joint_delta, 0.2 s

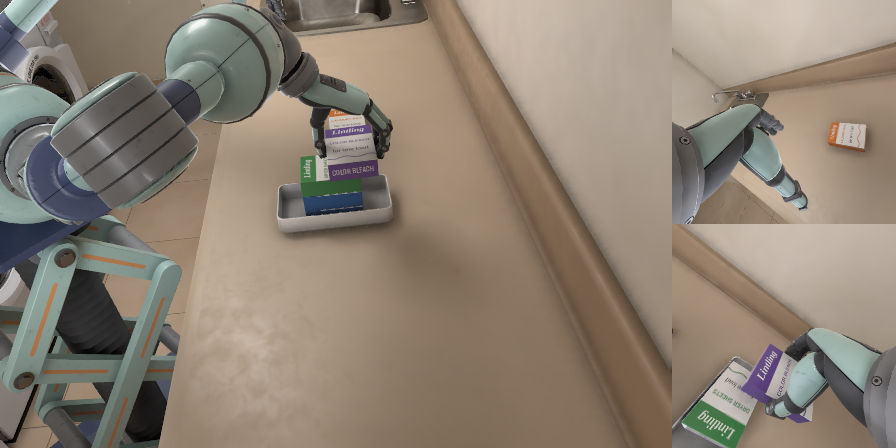R joints 16 122 -5 133 83 -73 87, 396 -434 163, 0 -1 -100, 72 -69 1, 70, tips 16 6 124, 21 90 126, 4 91 125, -13 91 122. L joints 115 3 -82 85 77 -96 80, 523 -102 246, 0 0 -100, -100 0 0, 96, tips 15 12 123, 21 -106 124, 4 -106 125, -13 -107 122. Torso joints 347. Camera -122 -941 650, 51 55 -66, 67 -74 -10

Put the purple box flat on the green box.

R390532611525517490599485t500515500i500492500m500495500r500497500
